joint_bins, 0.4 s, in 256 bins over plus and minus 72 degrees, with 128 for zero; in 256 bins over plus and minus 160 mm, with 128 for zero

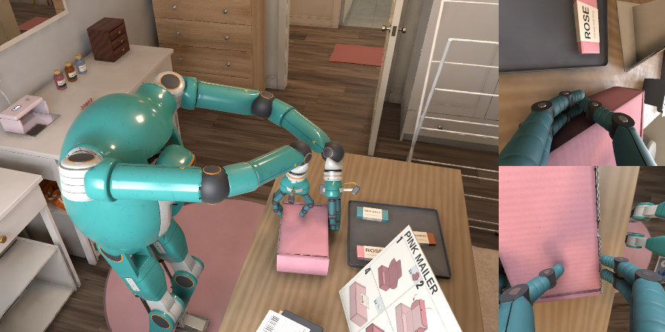R joints 98 10 -83 54 98 -83 -126, 487 88 92, -6 -1 -100, -99 -14 6, 52, tips 0 -35 145, 12 34 146, -12 35 146. L joints 75 40 -70 57 -70 54 -68, 623 100 54, 18 -56 -81, -1 -83 56, 0, tips 0 4 145, 12 -4 146, -12 -6 146. Torso joints 488. Base. Camera 690 -886 1061, -26 74 -62, 95 31 -2

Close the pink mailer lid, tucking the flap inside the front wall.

132 136 128 139 132 129 136 68 128 140 128 128 118 128 128 118 128 128 128 128 129 128 128 129 0 128 128 128 128 128 128 128 128 128 128 128 128 128
